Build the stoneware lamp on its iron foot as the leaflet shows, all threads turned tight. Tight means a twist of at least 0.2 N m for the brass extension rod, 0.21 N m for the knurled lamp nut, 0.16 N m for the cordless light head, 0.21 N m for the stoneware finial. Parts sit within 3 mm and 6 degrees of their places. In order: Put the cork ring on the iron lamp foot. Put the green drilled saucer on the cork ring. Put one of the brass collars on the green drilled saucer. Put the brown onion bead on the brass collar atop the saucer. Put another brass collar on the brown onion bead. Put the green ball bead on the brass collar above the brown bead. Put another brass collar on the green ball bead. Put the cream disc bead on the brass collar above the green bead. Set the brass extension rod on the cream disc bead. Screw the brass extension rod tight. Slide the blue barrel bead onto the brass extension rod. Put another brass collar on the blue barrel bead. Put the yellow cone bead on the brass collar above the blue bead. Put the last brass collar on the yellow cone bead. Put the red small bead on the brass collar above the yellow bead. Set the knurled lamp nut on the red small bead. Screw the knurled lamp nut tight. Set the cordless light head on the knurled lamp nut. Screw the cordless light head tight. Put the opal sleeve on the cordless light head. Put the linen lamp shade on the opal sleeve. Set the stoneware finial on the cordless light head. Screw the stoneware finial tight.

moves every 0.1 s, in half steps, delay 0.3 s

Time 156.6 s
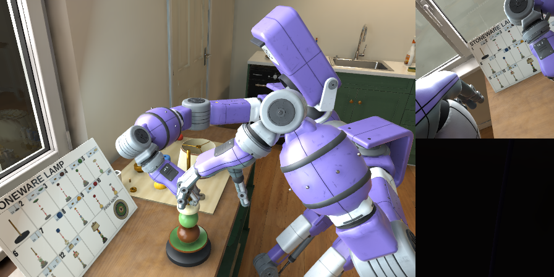C527 R493633420524592531579500439021t515528625i524564626m507565626r490541566e496593480 L509593366500600500600500491096t515512623i521394624m504394625r487393622e578597335

R498500508497612501500t502515496i499492498m500493498r500500497e510482647
R499500506497600498500t501514496e517476617
R502500505498588499500r500500497e521458582
R502500505500582500500e523440561
R503500504498570499500r500500497
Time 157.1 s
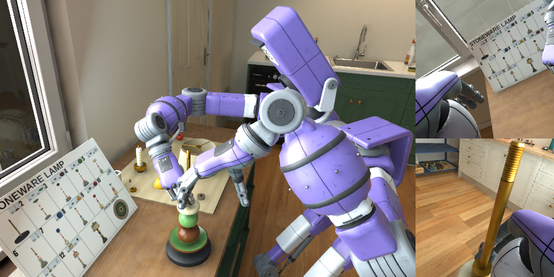C527 R493633420538592505510501401019t515530624i524563626m506563625r490541562e495592511 L509593366500600500600500491096t515512623i521394624m504394625r487393622e579597335

R503500504498566499500
R503502502500562500500t503515495r499501498e510470508
R503502502500568500500
R503500502500572500500
R504500500500576500500t502514496i498492497m500493497r500501499
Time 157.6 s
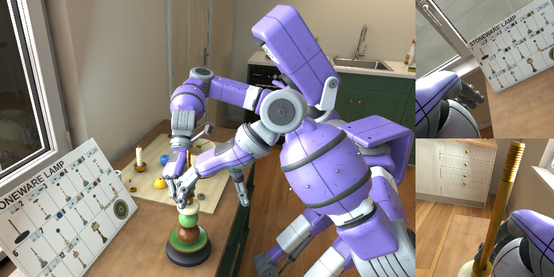C527 R493633421531592477441500419018t514530624i524563626m506563626r490541558e500578526 L509593366500600500600500491096t515512623i521394624m504394625r487393622e579596335

R504500500500588500500
R505500498500604500500e481484391
R505500496500610500500
R505500496500610500500e498488355
R504498497502576501500
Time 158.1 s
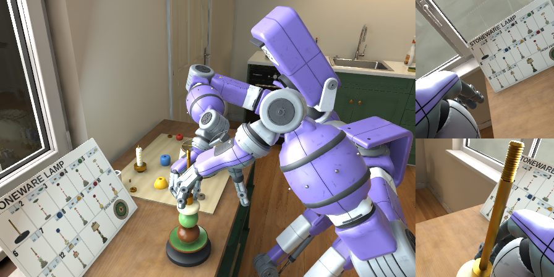C527 R494633421509592462403500477018t515530624i524563625m506563625r490542556e498576518 L509593366500600500600500491096t515512623i521394624m504394625r487393622e578597335

R501498498503532502500
Rt505515496i499493498r500501500
hold
Rt504513497i499494498m500495498
R498498499500498500500t501505499i499497499m500498499
